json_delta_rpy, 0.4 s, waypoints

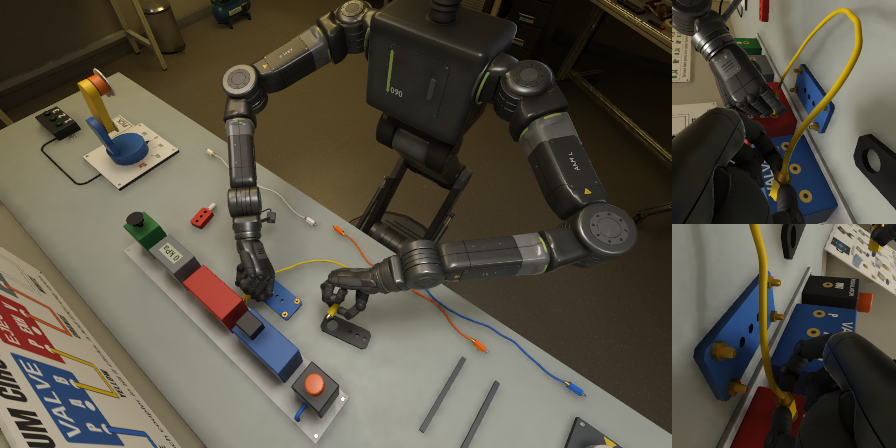R 654 -36 45, 76 2 -65, -3 100 0, 1, tips 19 36 105, 23 60 108, 6 45 63, -10 43 56, -22 42 51. L 568 159 104, 71 0 -71, 0 100 0, 3, tips 19 -35 106, 18 -59 108, 6 -45 62, -10 -43 56, -22 -42 51. Base. Camera 756 332 796, -43 -37 -82, -64 77 -1

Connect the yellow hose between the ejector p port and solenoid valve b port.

{"right": {"position": {"x": 3.1, "y": -0.1, "z": 0.8}, "rotation": {"roll": 0.0, "pitch": -0.1, "yaw": -0.1}, "thumb": {"thumb_x": 2.1, "thumb_y": 22.1, "thumb_z": -14.0}, "index": {"index_x": 0.5, "index_y": -21.3, "index_z": -15.8}, "middle": {"middle_x": 0.0, "middle_y": -0.6, "middle_z": -0.3}, "ring": {"ring_x": 0.3, "ring_y": 0.6, "ring_z": -0.6}, "little": {"little_x": 0.2, "little_y": 0.5, "little_z": -0.6}}, "left": {"position": {"x": 0.5, "y": 0.0, "z": -0.2}, "rotation": {"roll": -0.2, "pitch": 0.2, "yaw": -0.5}, "grip": 0.00, "thumb": {"thumb_x": 1.1, "thumb_y": -11.1, "thumb_z": -6.1}, "index": {"index_x": 1.9, "index_y": 9.0, "index_z": -5.1}, "middle": {"middle_x": 0.0, "middle_y": 0.2, "middle_z": -0.9}, "ring": {"ring_x": -0.5, "ring_y": -0.6, "ring_z": -0.8}, "little": {"little_x": 0.7, "little_y": 0.3, "little_z": -0.3}}}
